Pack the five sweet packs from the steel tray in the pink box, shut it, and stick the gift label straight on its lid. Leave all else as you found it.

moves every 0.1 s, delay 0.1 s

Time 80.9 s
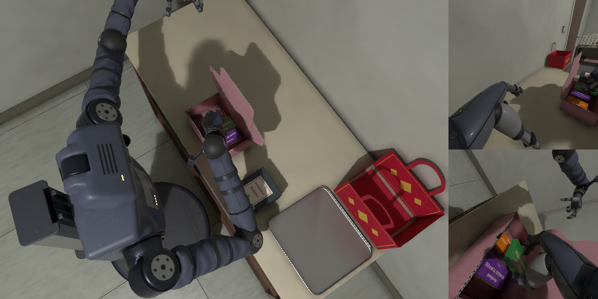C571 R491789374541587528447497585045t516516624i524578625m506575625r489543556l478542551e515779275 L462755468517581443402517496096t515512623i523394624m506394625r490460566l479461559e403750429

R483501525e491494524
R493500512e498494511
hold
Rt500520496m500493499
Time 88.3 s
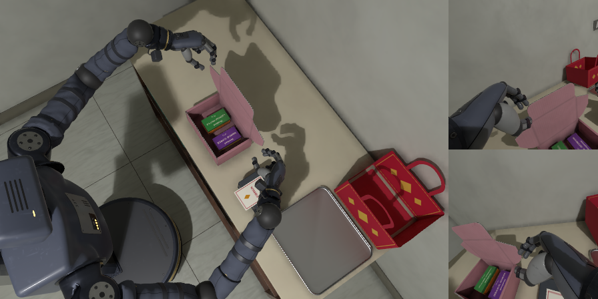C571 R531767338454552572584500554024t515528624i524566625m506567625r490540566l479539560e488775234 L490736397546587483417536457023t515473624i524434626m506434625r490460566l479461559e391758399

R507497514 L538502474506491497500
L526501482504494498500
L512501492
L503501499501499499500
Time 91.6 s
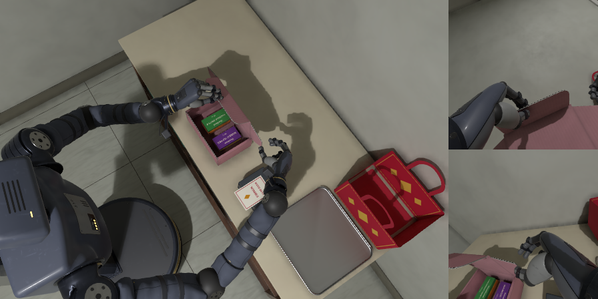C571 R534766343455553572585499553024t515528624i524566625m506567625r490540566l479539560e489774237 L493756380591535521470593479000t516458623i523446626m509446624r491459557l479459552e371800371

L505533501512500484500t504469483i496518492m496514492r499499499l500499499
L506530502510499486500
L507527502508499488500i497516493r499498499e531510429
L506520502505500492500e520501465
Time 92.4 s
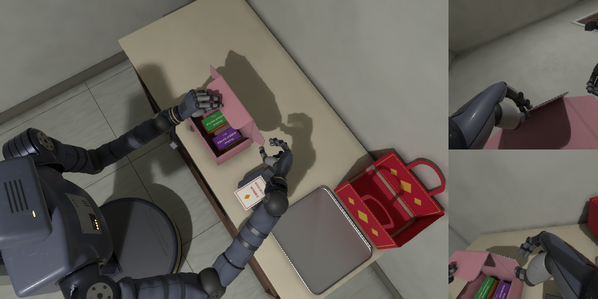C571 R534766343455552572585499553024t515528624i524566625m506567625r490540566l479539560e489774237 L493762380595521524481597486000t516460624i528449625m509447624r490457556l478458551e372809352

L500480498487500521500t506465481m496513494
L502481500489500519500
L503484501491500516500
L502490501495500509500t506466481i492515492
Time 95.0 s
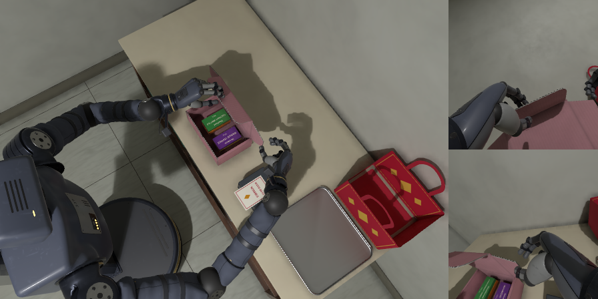C571 R534767344455552572585500553024t515528624i524566625m506567625r490540566l479539560e489774238 L493754380584552517454584470023t515472624i524434625m506434625r491461563l478461557e374791382

L479488495498500501500r500500502
L469486505492502504500r499499502
L465488519486505506500l501500501
L468495534480508509500e453455537
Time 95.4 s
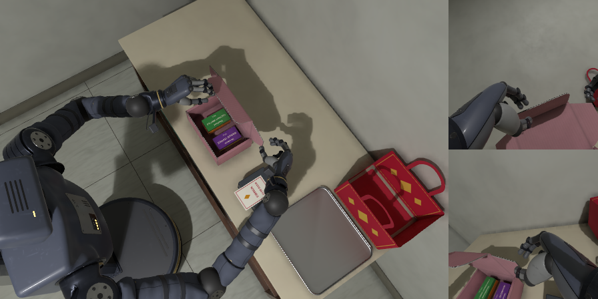C571 R534766343455552572585500553024t515528624i524566625m506567625r490540566l479539560e489774238 L483750381582556510450579465024t515473624i524434625m506434625r490460565l478461559e368788386

L474501543476509511500e451444536
L480502543477508510500e456440529
L484502539479507508500
L486503536480506508500
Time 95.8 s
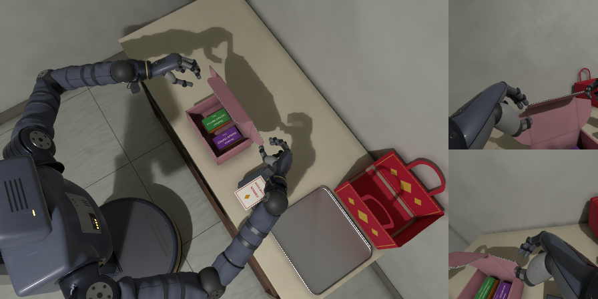C571 R534766344455552572585500553024t515528624i524566625m506567625r490540566l479539560e489774238 L471751399571566477434553448024t515473624i524434625m506434625r490460566l479461560e345761402

L492508539479506509500e497483506
L500514542477507510500e521510501
L510520539476509509500e539522499
L522525534477509509500
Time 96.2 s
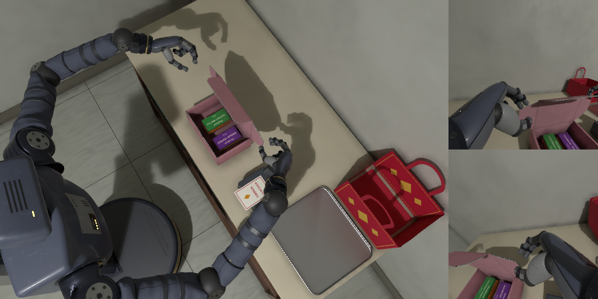C571 R534766344455553572585500553024t515528624i524566625m506567625r490540566l479539560e489774238 L470756416558563448422525442024t515473624i524434625m506434625r490460566l479461560e352761403

L529527528480507508500
L526523519485505506500
L518517512491503505500
L509508507
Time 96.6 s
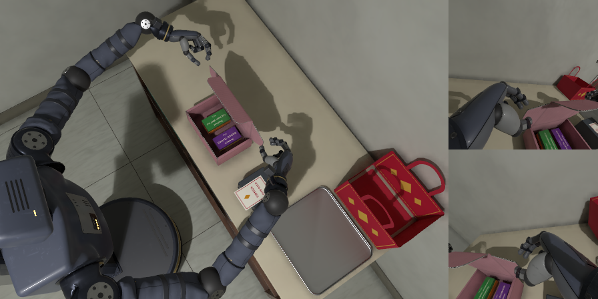C571 R534767344455553572585500553024t515528624i524566625m506567625r490540566l479539560e489774238 L480765424547553429416503447024t515473624i524434625m506434625r490460566l479461560e374763402

L502503502499499501500
L499501500500499500500
hold
R499501501t500504500i500496500m500495500 L502501499t500496500i500505500m500504500
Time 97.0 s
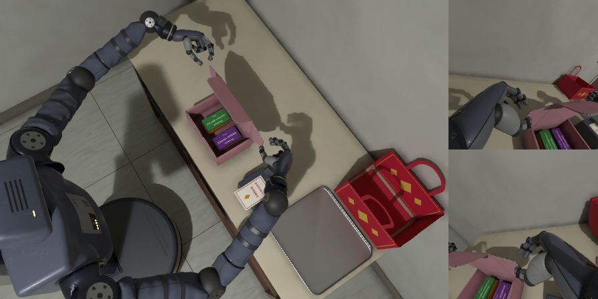C571 R534766344455553572585500553024t515528624i524566625m506567625r490540566l479539560e489774238 L481766424547553429416502446024t515473624i524434625m506434625r490460566l479461560e375763401

R493506508501500499500 L508506492
R488511515i500496500m500495500 L513511486500500501500i500506500m500505500
R488512517t500503500i500496500m500495500 L513513484t500497500i500506500m500505500
R491510514i500496500m500495500 L510510486i500506500m500505500
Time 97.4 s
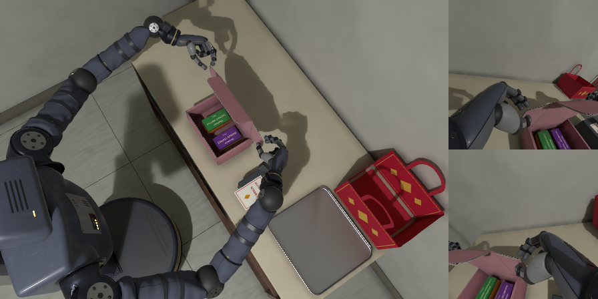C571 R530770349455552573585498553014t515532624i524562625m506560625r490540566l479539560e487776240 L485770420546553429416502446013t516468624i524441626m506439625r490460566l479461560e377765400

R494506508t500503500i500496500m500495500 L505506492t499497500i500506499m500505500
Rt500503500i500496500m500495500 Lt499497500i500506499m500505500
Rt500503500i500496500m500495500 Lt500497500i500505500m500505500
Rt499503500i500495500m500495500 Lt500496500m500505500
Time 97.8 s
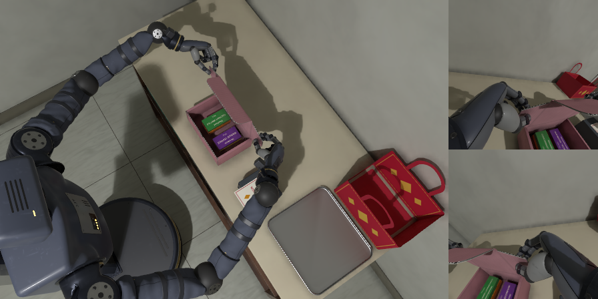C571 R529772351455552573585498553005t516535624i524556625m506554626r490540566l479539560e486777241 L487772418546553429416502446003t515465624i524447625m506446625r490460566l479461560e377767400

Rt499503500i500495500m500501499 Lt500496500
Rt500503500i499495500m500502499 Lt500499500m500500499
Ri499499499m500497499 Lt501494498i498505498m500503498r500500499l500500499
R499500499500502500500t501508497i498496498m499492498r500500498l500500498 L499500499499498500500t501487495i498508497m500506496r500500497l500500497
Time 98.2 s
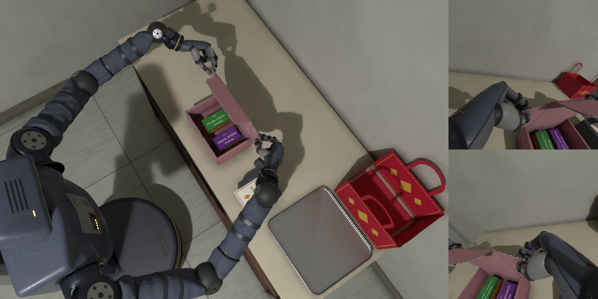C571 R529772351455552573585498553001t515537624i524553626m506554625r490540566l479539560e486777241 L487772418546553429416502446000t515464624i524449626m506447625r490460566l479461559e377767400

R495501498499508500500t502515494i498494496m499490496r500500497l501500497 L495500497499491501500t502484494i497509496m500508496
R491501496499515501500t502515494i498493497r500500497 L491500494500484501500r500500497l501500497
R486501494500521501500t501515494m499491496r500500497l501501497 L488500490500479500500r500500497
R483501495500524500500i499494498r500500497 L488501488500477500500l501499498
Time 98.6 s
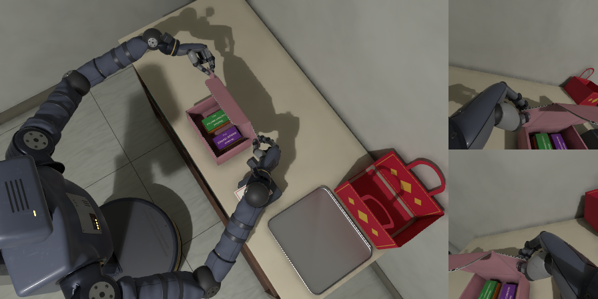C571 R526772349471553580594499535000t515539623i523551624m506553625r490540563l479539556e483783238 L484772416560553441429500429000t515462624i523450625m507448625r490460562l479461556e365767401

R482500498500524500500r500500497l500500498 L490501485499477500500i499508497m498508496r500500497l500500498
R482500500500524501500t503514495i499495498m500489495r500500497l500500498 L492500482499477500500
R480500503500524501500e477517522 L495500478499477500500m498509496r500499497l500500498
R477500507500524501500r500501497l500501498e484508523 L498500476499476499500
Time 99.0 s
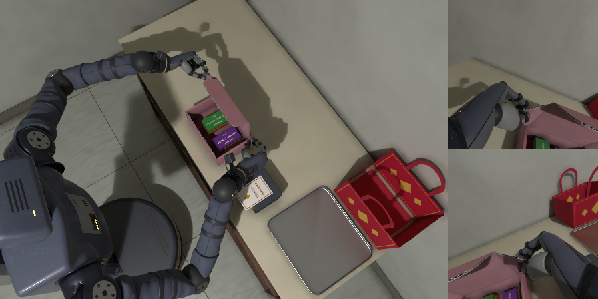C571 R520772348501553585600500499000t515539623i523552625m507552625r490540559l479540554e473792243 L480772410577554465458500409000t515462624i525449626m506449625r490460559l479460554e355770399

R476500511500524500500e491500526 L501500474499476499500
R477500514500524500500e496493530 L504500473499476500500t502484494m500505497r500499499l500499498
R478501518501522500500t500516494m499492496r499501499l500501499e495491535 L508501474500477499500
R478502519502518499500e489494536 L510502474501481498500t500483494m500503499r500499499l500499499
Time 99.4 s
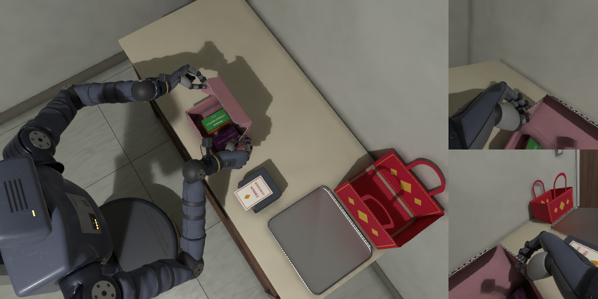C571 R513772352528552580594500467000t517537624i523553625m507551625r490541557l479541552e471791251 L480772402585552491489500401000t517463624i525448626m505451624r490459557l478459552e362780393

R478508512502511497500 L503508476502489497500
R477514503503503495500t497516494m498490495r500501499l500500499 L494514480503496495500
R477519498504499494500 L489519482503500494500t497483494r499499499l500499500
R480523497504497493500 L490522485503502493500
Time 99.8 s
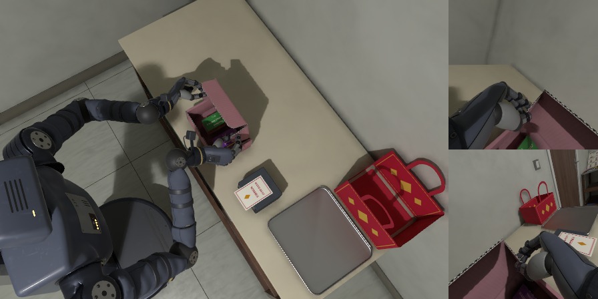C571 R505776352547544577587495450003t517537624i524557626m507554626r490542556l478542551e465794257 L478776395589544509508506400002t518464624i526445627m505449625r490458556l478459551e366791383

R483525496504496493500 L491524488504503493500
R486526495504496494500e494512476 L491526490504504494500e471506492
R490525494503495495500t498514495m498487493r500501500e498509475 L492525495504505496500i495515495r500499500
R494523494501494496500 L494523499503506497500
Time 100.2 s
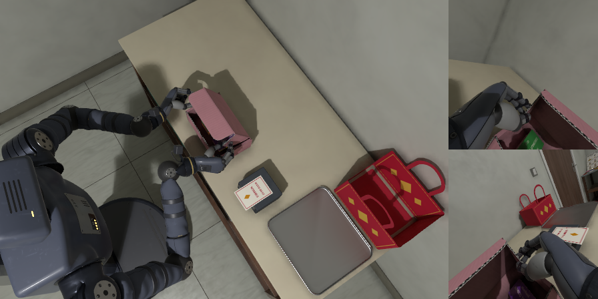C571 R500784349550533580587488451002t515538624i524557626m507554626r490542556l478542551e462799248 L472784392594533510507512401002t515464624i526445627m505449625r489457556l478458551e354794379

R497516497500495498500 L498516500
Rt500514495i498488496m499488494
hold
hold
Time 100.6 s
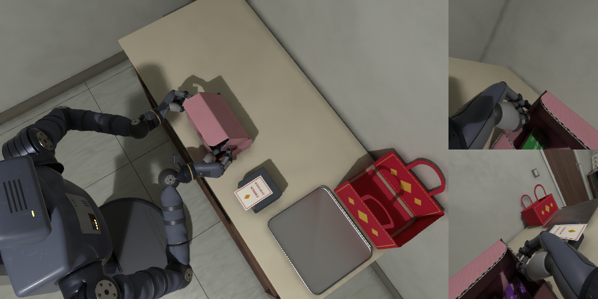C571 R500787347548530582587486454002t515537624i525556626m505552626r490543556l478542551e462800244 L470786392595530509504514401001t514464624i526445627m505449625r490457556l478458551e350794379

Ri497490496 Lt501491498i497507498m500502499
Lt499500500i500499500m500501500
Lt500501500i500498500m500498500
Ri497489496 L503504501500501502500t500502500i501496501m500497500
Lt500502499i500495500m500495500
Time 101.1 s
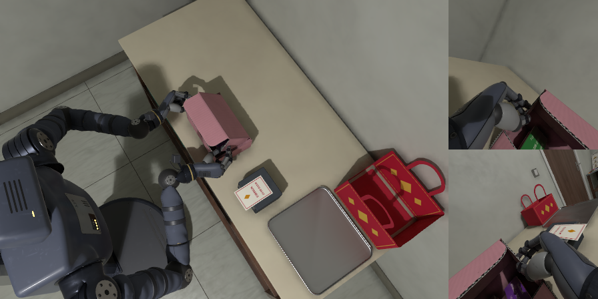C571 R500787347548530582588486454002t515537624i524556626m505552626r490543556l478542551e462800244 L471787392595531508503514401006t514468625i525444627m506448625r490457556l478458551e350794379

R499504504 Lt500505499i501489500m500490500r500501502l500501501
Lt501514499i498481496m500483500r500502505l501502505
Lt501521500i498475495m500478500r500501504l501501503
Lt501524500i497474496m500476500r501503504l501501505
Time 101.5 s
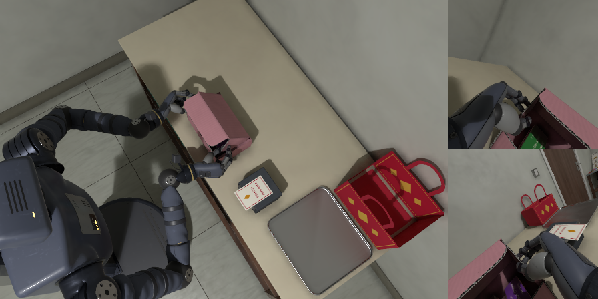C571 R500787347548530582588486454002t515537624i524556626m505552626r490543556l478542551e462800244 L471787392595532507503514401030t514477624i525430626m506433625r490458560l478460554e350794379

Li499485500m501481500r500502504l501501504
Lt500507500
Li501500502r500500502l500500502
Lr500500502l500500501
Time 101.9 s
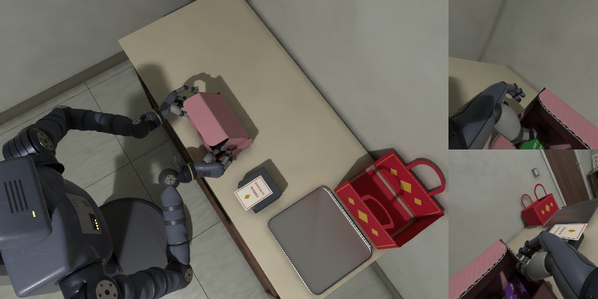C571 R500787347548530582588486454002t515537624i524556626m505552626r490543556l478542551e462800244 L471787392595532507503514401071t515496624i523409625m506411625r490461564l479461558e350794379

Lr500499502
L493499502i500501500
L482495503
R499504502 L476489507501504504500
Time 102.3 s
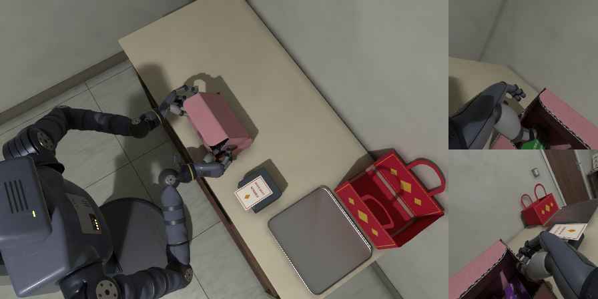C571 R500787347548530582588486454002t515537624i524556626m505552626r490543556l478542551e462800244 L469787393594532507503514401070t515496625i524411626m507411625r490460566l479461559e347792380

L476481513504512511500
L483476516506519518500e471425548
L492475515507522522500e482417545
L499476514507523522500
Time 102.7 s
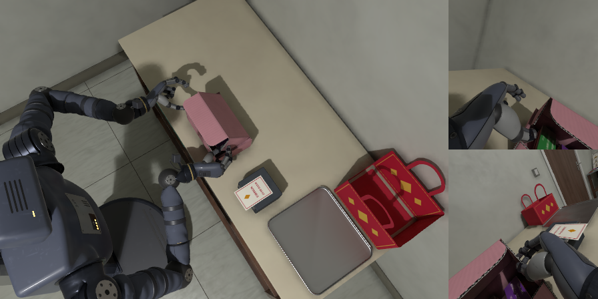C571 R500787347548530582588486454002t515537624i524556626m505552626r490543556l478542551e462800244 L461780397589546494485518403070t515496625i524411626m507411625r490460566l479461559e337773393

L501476513507522522500
L503476511507521521500
L507477507506521521500
L514479498506521520500
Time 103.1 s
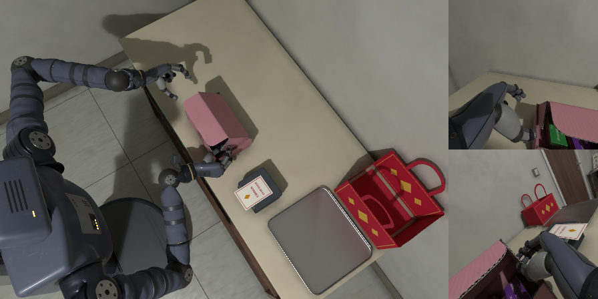C571 R500787347548530582588486454002t515537624i524555626m505552626r490543556l478542551e462800244 L460770402560576474445516418070t515496625i524411626m507411625r490460566l479461559e340748404

L525481482506521519500
Rt499515495i498489496m500489494 L534485469506519518500
L540488460505516515500
L540493457504512512500
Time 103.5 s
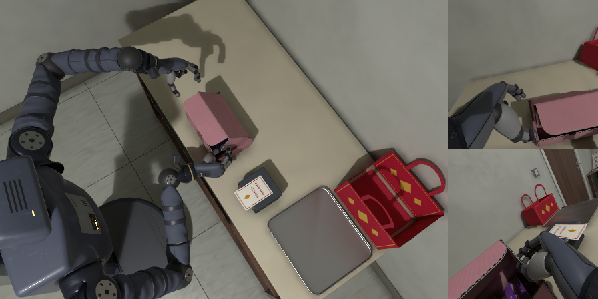C571 R500787347548530582588486454002t515537624i525555626m504551625r490543556l478542551e462800244 L470763392528591468421503439070t515496625i524411626m507411625r490460566l479461559e368752406

L534503459503508507500
L527512465502504504500
R499503502498498501500 L520519472502501503500
L514521479502500503500
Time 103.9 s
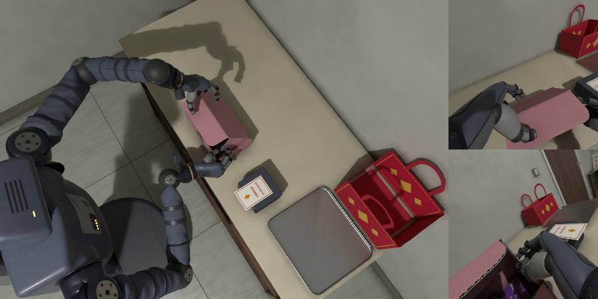C571 R500787347548530582588486454001t515536624i525555626m504551625r490543556l478542551e462800244 L484765375514594470415496448070t515496625i524411626m507411625r490460566l479461559e388754402

L508522489504500504500
L503517498504500504500
L501509500
hold
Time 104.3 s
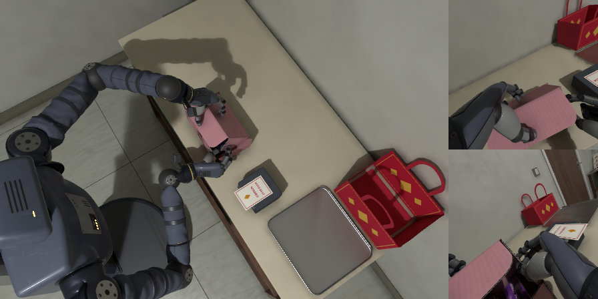C571 R500787347548531582588486454002t515536624i525555626m504551625r490543556l478542551e462800244 L487773371509596474415494448070t515496625i524411626m507411625r490460566l479461559e392755400

hold
hold
Rt499509497i498493497m501493496 L500501501
Rt500502500i500499500m500499500
Rt500499500i500501500m500501500
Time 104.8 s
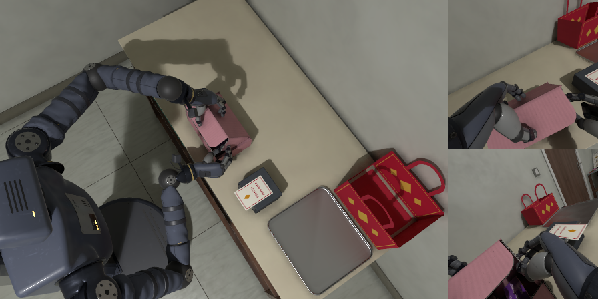C571 R500787347548531582588486454002t515536624i525555626m505551625r490543556l478542551e462800244 L487773371509596474415494448070t515496625i524411626m507411625r490460566l479461559e391755400

Rt500498500i500503500m499503500
Rt500497500i500503500m499504500
Rt500494500i500507500m499509500r500499501l500499501
Rt500489500i501513499m501515500r500500503 Lt500500499
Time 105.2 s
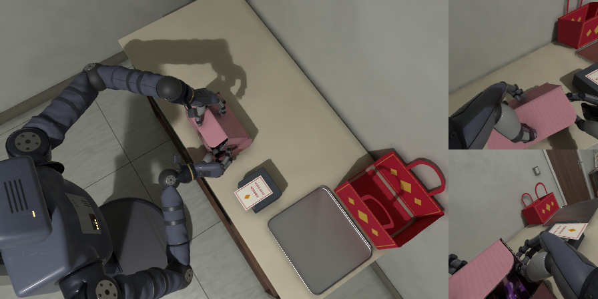C571 R499787348547532583588487455009t514533625i525559626m503555625r490543556l478542551e462800244 L487773371509596474415494448070t515496625i524411626m507411625r490460566l479461559e391755400

Rt501492500i498512499m502513500r500499504l501498505
Ri498506500r500497504l501499504
Ri499500500m502502500r500498505
Ri500498500r500499505l500500502
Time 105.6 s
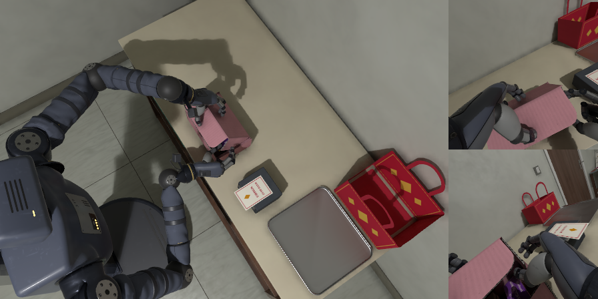C571 R499788348546532583589486456031t515524625i524571626m505569625r490540561l478540555e462800244 L487774372509596474415494447070t515496624i524411626m507411625r490460566l479461559e391755400

Rm501500500 Lt500499501
R497500498r500500502l500500502
R488499492r500500501 Lt499499501
R485498483498500498500r500500501l501500502
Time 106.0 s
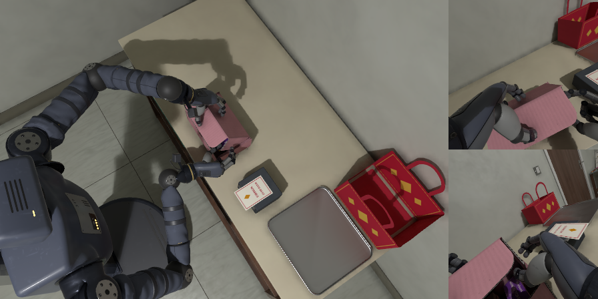C571 R498788347546532583589486456030t515524625i524570625m507569625r490540565l478539557e461801243 L487774372509596474415494447070t516496624i524411626m507411625r490460566l479461559e391755400

R492494471494500493500e506500476
R504492462490499489500e516494464 Lt499499500e499497501
R517489457486499485500l500500501e522487456
R522489459485499484500e522483456
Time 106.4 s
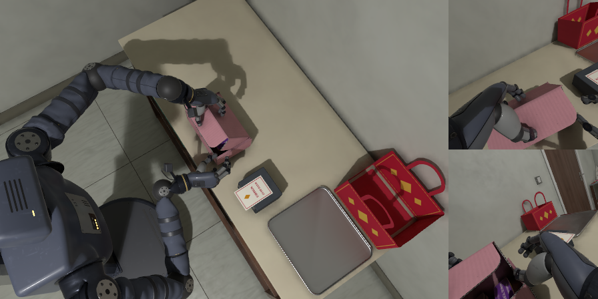C571 R497785333550536579586471459030t515524625i524570625m507569625r490540566l479539559e466799228 L487773372509596474415494448070t515496625i524411626m507411625r490460566l479461559e391754400

R518492468488499488500e517484465
R511495480492500492500
R505497492
hold
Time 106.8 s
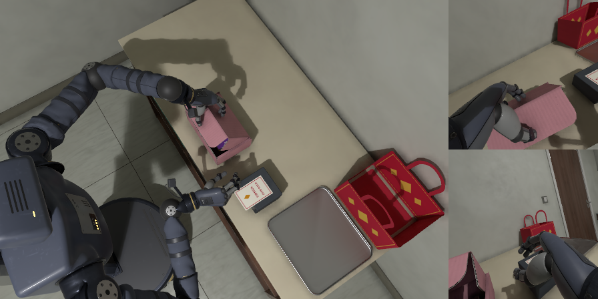C571 R504782321555539574581452466030t515524625i524570625m507569625r490540566l479539560e471794218 L487773371509596474415494448070t515496625i524411626m507411625r490460566l479461559e391755400

R501500500
hold
L499501500501500500500t500494500i500506500m500507500
L496503500501500499500t500489500i500511500m500512500
